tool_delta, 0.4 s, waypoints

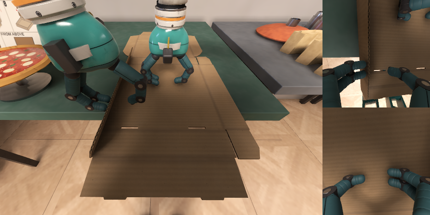R 16 213 278, -1 100 0, -100 -1 2, 44, tips 0 -31 129, 12 30 130, -12 31 130. L -88 173 155, 15 99 0, 99 -15 -2, 42, tips 0 32 130, 12 -28 131, -12 -28 132. Base. Head 0 50. Camera 216, 0 76 64, 100 0 0

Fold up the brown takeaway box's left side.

R503500509501501500507t500500502i500508502m500505502 L500460497502500500502t500500500i500497500m500498500 B500500500
